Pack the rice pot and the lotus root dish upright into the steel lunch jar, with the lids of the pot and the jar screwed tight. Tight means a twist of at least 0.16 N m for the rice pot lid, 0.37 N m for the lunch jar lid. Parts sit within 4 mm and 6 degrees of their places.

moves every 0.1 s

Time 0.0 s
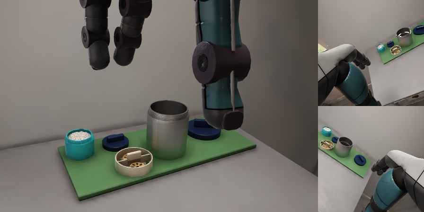C523 R602526376500600499446501584119t521486652i530630654m506630655e700547370 L504517300500600499554499416119t521514652i530370654m506370654e460534212

hold
B502502496
B507507486
B515513471
B523519457
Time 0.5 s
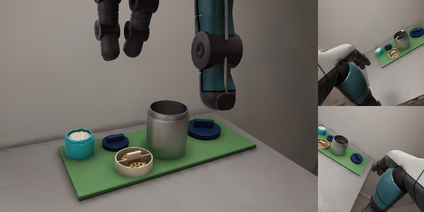C523 R607526378500600500451500587119t521486652i530630654m506630655e703547368 L505516309500600500549500413119t521514652i530370654m506370654e456534221

B529524446
B534527437
B537530431
B539531427
B539531427
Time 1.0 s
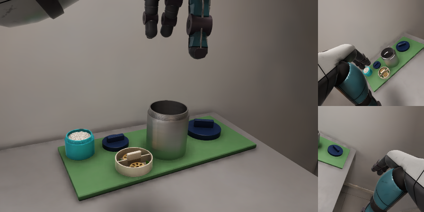C523 R625526389500600500472500596119t521486652i530630654m506630655e718547356 L510517344500600499528499404119t521514652i530370654m506370654e443534272

B537530430
B534528436
B529524444
B523519455
B516514468
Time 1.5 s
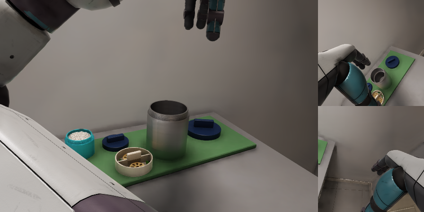C523 R647526395500600499496501600119t521486652i530630654m506630655e729547341 L525517380499600499504499400119t521514652i530370654m506370654e442534322

B509508482
hold
hold
hold
hold
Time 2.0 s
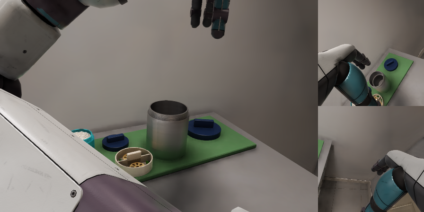C523 R649526395500600500498500600119t521486652i530630654m506630655e730547339 L527516381499600499502499400119t521514652i530370654m506370654e443534329

hold
L493509505500499500500t500499500i500501500m500501500e493500490
L487517509501498500500t500496501i500504501m500505500e484499477
L480525513501497500500t500492501i500507501m500508500e477497466
L476531517502496500500t500490501i500510501m500510500e476497462
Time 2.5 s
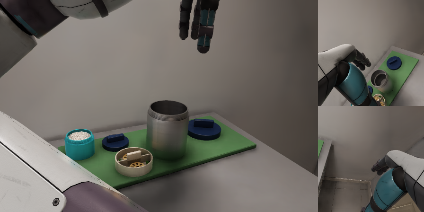C523 R649526395500600499498501600119t521486652i530630654m506630655e730547339 L522523385499600500505500400114t522509653i530375655m506375654e437533321

L474534519502494499500t500489500i500510500m500511500e481503467
L474534519502493499500t500490500i500510500m500511500
L475535519502492500500t500490500i500510500m500511500
L475535519502492500500t500490500i500510500m500511500
L475535518502493500500t500489500i500511500m500511500
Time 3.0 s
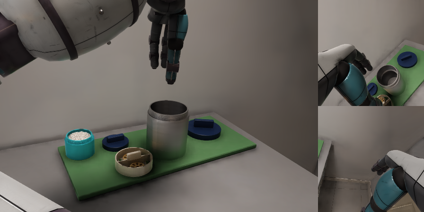C523 R649526395500600499498501600119t521486652i530630654m506630655e730547339 L509542396500600502518502402080t522493653i530392655m506392654e429539309

L475535518501493500500t500489500i500510500m500511500
L474535518501492500500t500490500i500511500m500511500
L475534519501492500500t500490500i500511500m500511500e495509489
L475534519501493501500t500491500i500511500m500511500e496511491
L475534519501493501500t500491500i500506500m500505500e498515495
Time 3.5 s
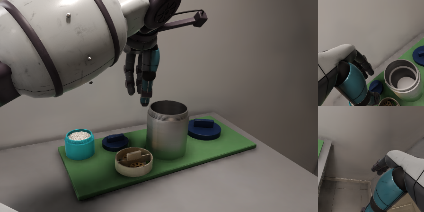C523 R649526395500600499498501600119t521486652i530630654m506630655e730547339 L494562407499600503532503405044t522476653i530411655m506411655e427546303

L476535519500492500500t500492500i500506500m500505500e499512497
L476535518500492500500t500499499i500504499m500502499e499511497
L476535517501493501500t501488497i500512497m500507498e500510498
L478535516501493501500t500499500i500501500m500502500e499510497
L481531514501494500500t500498500i500501500
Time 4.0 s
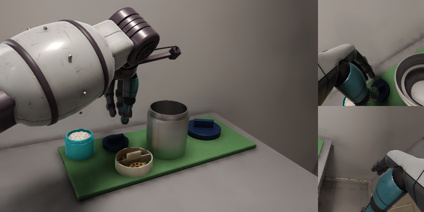C523 R649526395500600499498501600119t521486652i530630654m506630655e730547339 L482581417499600502545503411029t522467652i530419654m506416654e426552302

L486527511501495500500t500489498i500506499m500503500
L491520506501496500500t500502500i500498500m500499500
L497513503t499504501i500496501
L499507501500499501500
hold
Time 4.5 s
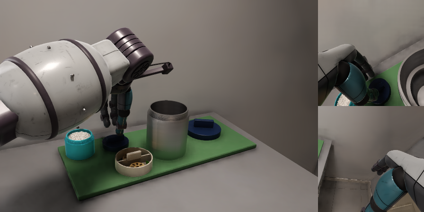C523 R649526395500600499498501600119t521486652i530630654m506630655e730547339 L478589420498600503549503413032t521469653i530416655m506415654e426555302

Li500499500
hold
L500501500t500498500i500502500m500501500
L500507499t500495500i500505500m500504500
L501515498
L501517498t500496500i500505500m500504500
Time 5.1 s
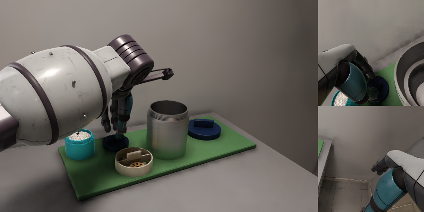C523 R649526395500600499498501600119t521486652i530630654m506630655e730547339 L479594419498600503549503413025t521465653i530420655m506419654e426556301

L500515499t500497500i500505500m500504500
L500510499t500497500i500505500m500504500
L500505499t500497500i500505500m500504500
L500504500500499500500t500497500i500505500m500504500
Lt500497500i500503500m500504500
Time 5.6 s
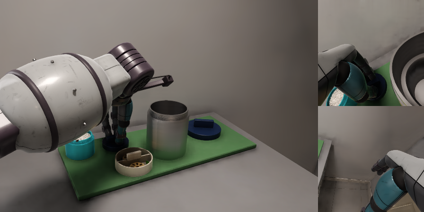C523 R649526395500600499498501600119t521486652i530630654m506630655e730547339 L479596419498600503550503413016t521462653i530426655m506425654e426557300

L500504501500500500500t500496500i500500499m500504500
Lt500495500m500499500
Lt501494500m500499500
Lt501493500
Lt501492499i500499500
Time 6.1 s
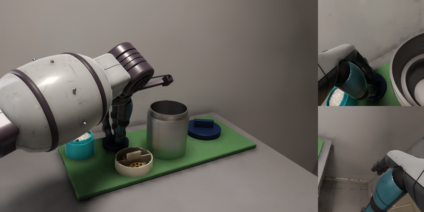C523 R649526395500600499498501600119t521486652i530630654m506630655e730547339 L479596419499600503550503413013t521458654i530425654m506424655e426557300

Lt500493499
Lt500493499
Lt500496500
Lt501488496i500508498m500505498
Lt503475490i500517494m500510496
Lt504465484i499523491m501514494
Lt504467484
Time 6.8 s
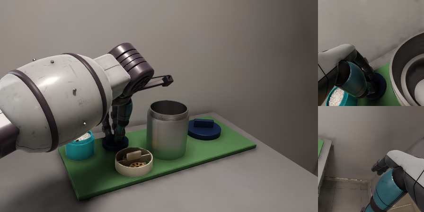C523 R649526395500600499498501600119t521486652i530630654m506630655e730547339 L479596419499600503550503413007t521452653i529425654m506425654e426557300

Lt504467484i499522491
L499503500500499500500
L499497500500495500500
L500489500500489500500
L500479500500480500500e509494522
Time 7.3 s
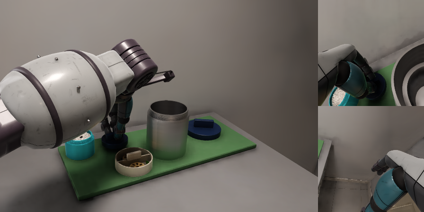C523 R649526395500600499498501600119t521486652i530630654m506630655e730547339 L478595419499600503557503418007t521452653i529425654m506425654e427557302

L500472499500473501500e512492529
L498475498500474501500
L497483498499478501500
L495486498499480500500
L495487497499481500500
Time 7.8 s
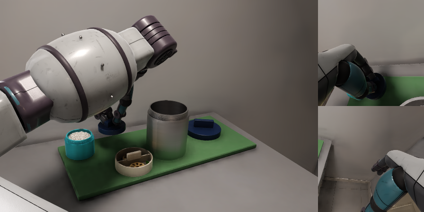C523 R649526395500600499498501600119t521486652i530630654m506630655e730547339 L476583418498600503588503453007t521452653i529425654m506425654e433555314

L496487497499482501500e508484516
L495489497499483501500e504468510
L493490496500484501500e501458503
L491493494500484500500e501458500
L490493494499485500500e503460501
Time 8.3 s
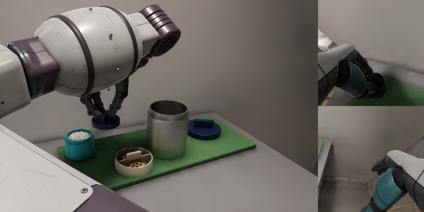C523 R649526395500600499498501600119t521486652i530630654m506630655e730547339 L473578415496600501598504482006t521452653i529425654m506425654e435539318

Re501500499 L491494495499485500500e505464501
L491494495500485500500e505466500
L489495493500482500500e507466501
L485495491500476500500e511460503
L481496489499471500500e513459503
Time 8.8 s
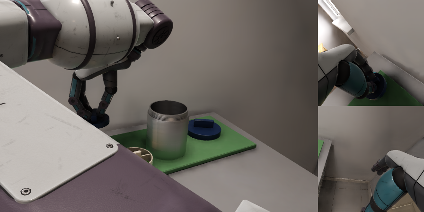C523 R649526395500600499498501600119t521486652i530630654m506630655e730547339 L466576412496600500598504520006t521452653i529425654m506425654e438520318

L480497488499470500500e513464503
L480502488500470500500e512473504
L483505491500472500500e510482505
L489508495499480500500e508491507
L496507498499488500500e505498506
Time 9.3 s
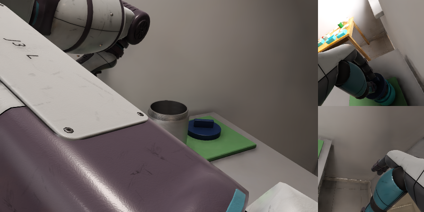C523 R649526395500600499498501600119t521486652i530630654m506630655e730547339 L458578407497600499579503561006t521452653i529425654m506425654e443507320

Le502501503
hold
hold
L500501500
hold
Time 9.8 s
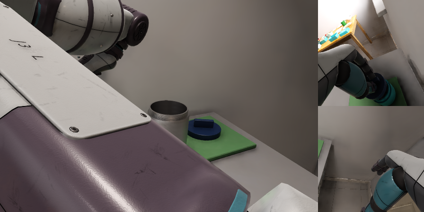C523 R649526395500600499498501600119t521486652i530630654m506630655e730547339 L457579407497600498577504564006t521452653i529425654m506425654e444507321

hold
hold
L500501500
Lt504468486i500523491
hold
hold
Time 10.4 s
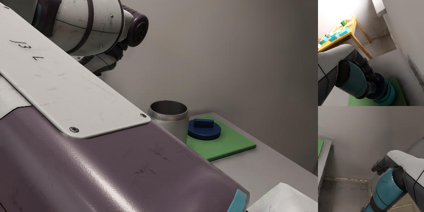C523 R649526395500600499498501600119t521486652i530630654m506630655e730547339 L457579407497600498577504564007t521452653i530426654m507425654e444507321

hold
L501501502
L501503503
L501505502
L500506501
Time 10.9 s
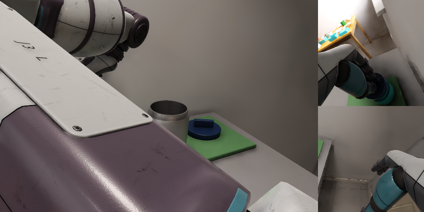C523 R649526395500600499498501600119t521486652i530630654m506630655e730547339 L458580408497600498577504564007t521453653i530426654m507425654e444508322

L500506500
L500505500
L500505500
L500505500
L500506500
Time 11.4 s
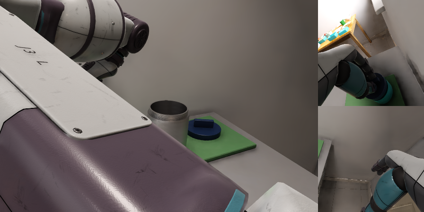C523 R649526395500600499498501600119t521486652i530630654m506630655e730547339 L458583408497600498577504564007t521453653i530426654m507425654e444509322

L500506500
L500507500
L500505500e501499501
L500500500
hold
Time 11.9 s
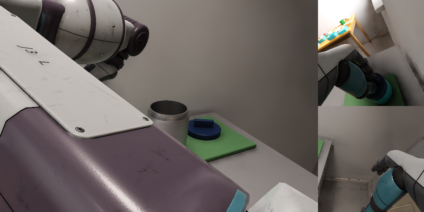C523 R649526395500600499498501600119t521486652i530630654m506630655e730547339 L458585408497600498577504564007t521453653i530426654m507425654e444509322

hold
hold
hold
hold
L500501499500501499500
L499503499502506498500
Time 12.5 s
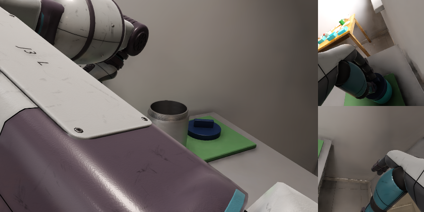C523 R649526395500600499498501600119t521486652i530630654m506630655e730547339 L458585408498600498578503563007t521453653i530426654m507425654e444509322

L499506499502514497500
L499508499501525498500
L499509500500533499500
L499510500500537499500
L499511499500538500500
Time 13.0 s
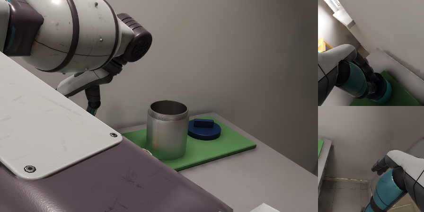C523 R650526395500600499498500600119t521486652i530630654m506630655e730547339 L458585407500600500599500514006t522453653i530427654m507426654e437512312

L499511499500535500500t504465484i499521492
L499512500500525500500
L498512500500516499500
L498512500500513499500
L498513500499512500500
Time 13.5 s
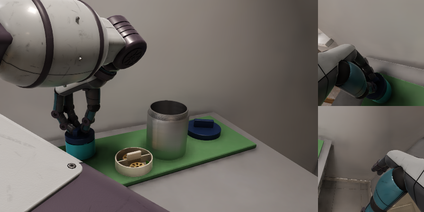C523 R650526395500600500498500600119t521486652i530630654m506630655e730547339 L458585407500600501597500475006t522453653i530426654m507426654e429517300

L498513500499512500500
L498513500499513499500
L498513500499513499500
L498514500499513500500
L498514500499521500500
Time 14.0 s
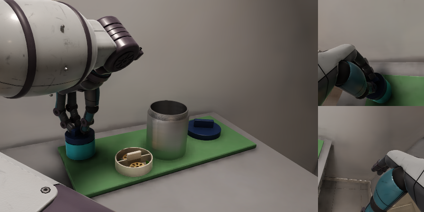C523 R650526395500600500498500600119t521486652i530630654m506630655e730547339 L458585407500600501589500455006t522453653i530426654m507426654e426520294

L498513500499531500500
L497513499500535500500
L497513499500528500500
L497513500500518500500
L497514501499513500500
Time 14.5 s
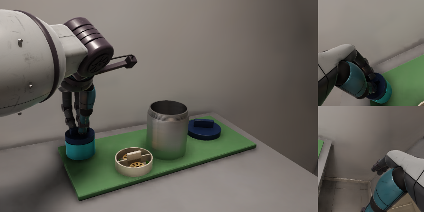C523 R650526395500600500498500600119t521486652i530630654m506630655e730547339 L458585407500600501555501416006t522453653i531426654m507426654e420530281

L497514501499513500500
L497513500500513500500
L497514500500512500500
L497514501499512500500
L497514501499512500500
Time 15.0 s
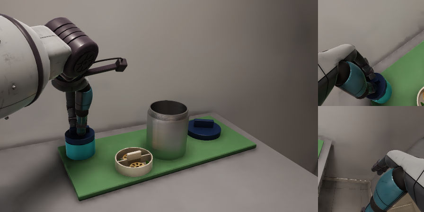C523 R650526395500600500498500600119t521486652i530630654m506630655e730547339 L458585406500600501534501406006t522453653i531426654m507426654e419533276

L497514500499518500500
L497514500499529500500
L497514500499535500500
L496514501500530500500
L497514501500520500500
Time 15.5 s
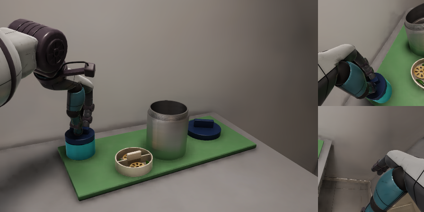C523 R650526394500600500498500600119t521486652i530630654m506630655e730547339 L458585406500600501484501401006t522453653i531426654m507426654e418537273

L497514501500514500500
L497514501499513500500
L497514501499513500500
L497514502500512500500
L497514502500512500500
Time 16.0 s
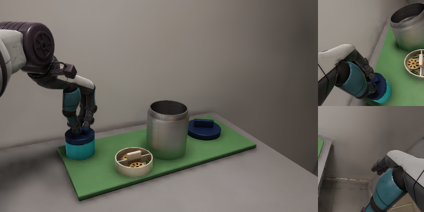C523 R650526394500600500498500600119t521486652i530630654m506630655e730547339 L458585406501600501462501408006t522453653i531426654m507426654e418537273

L497514501499512501500
L497514501499516501500
L497514501499526500500
L497514502499534500500
L497514502500535501500
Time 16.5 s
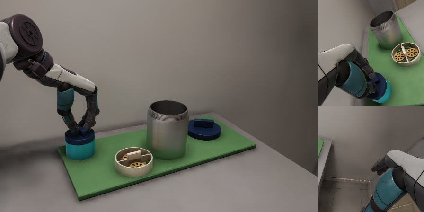C523 R650526395500600500498500600119t521486652i530630654m506630655e730547339 L458585406500600500425501434006t522453653i531426654m507426654e420535280

L497514502500533501500
L498514502499525500500
hold
L498514502499503500500
hold
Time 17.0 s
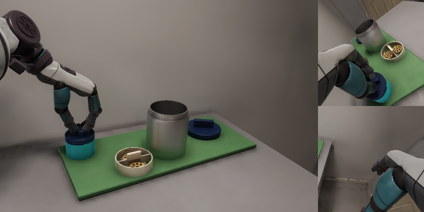C523 R649526395500600500498500600119t521486652i530630654m506630655e730547339 L457585406501600501409501458006t522453653i531426654m507426654e422534289

hold
L500501501500499500500t502482494i499511497m500506498
L500501500500498500500t500499500i500501500m500501500
L500501500500498500500t500501500i500499500m500499500
L500499499500497501500
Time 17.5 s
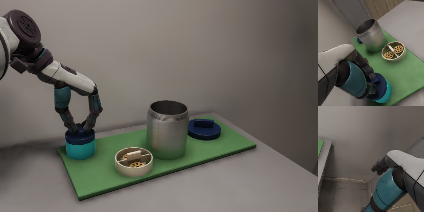C523 R649526395500600499498501600119t521486652i530630654m506630655e730547339 L458585406500600500411500455011t522456654i531425655m507424655e422534288

L500495500500492501500t500500499i500499499m500499499
L500489500500485500500
L500488500500474500500t501504500i500495500m500496500
L500491499500466500500t500511500i500491501m500492500
L501494500501463500500t500511500m499492500
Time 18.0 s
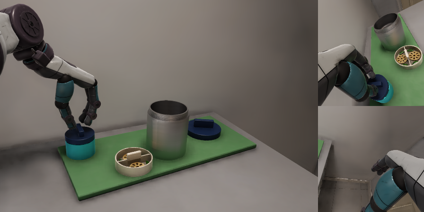C523 R649526395500600499498501600119t521486652i530630654m506630655e730547339 L457580406499600499438499421024t522462653i531418655m507418654e420536280

L501497500501462500500i499496500m499496500
L501500500501463500500
L501500501501463500500i500501500m500501500
Re500501500 L501499500501462500500i500501500e499507498
L501499500501462500500
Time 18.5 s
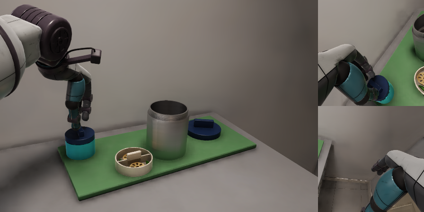C523 R649526395500600499498501600119t521486652i530630654m506630655e730547339 L458580406501600499505499400030t522467653i530417654m506416654e418539274

L501501500500461501500
L501500501500458501500
L501501501500455501500
L501500501500451501500e511484541
L501500501499448501500
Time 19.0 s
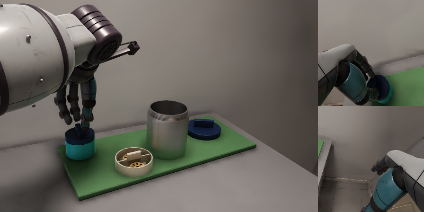C523 R649526395500600499498501600119t521486652i530630654m506630655e730547339 L458580406502600500572499430030t522467653i530417654m506416654e421535286

L501499501499446501500
L501501501498445501500e523481557
L502503501498449502500
L502505501498456502500e523475541
L501509500498465501500e521469530
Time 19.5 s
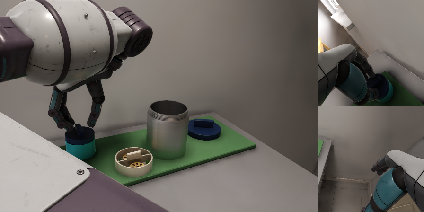C523 R649526395500600499498501600119t521486652i530630654m506630655e730547339 L458582407500600501597499524030t522467653i530417654m506416654e432526310

L499508500498473501500e518474523
L499508500498482500500e512487516
L500506500499491500500e506495508
L500504500
L500502500499499500500
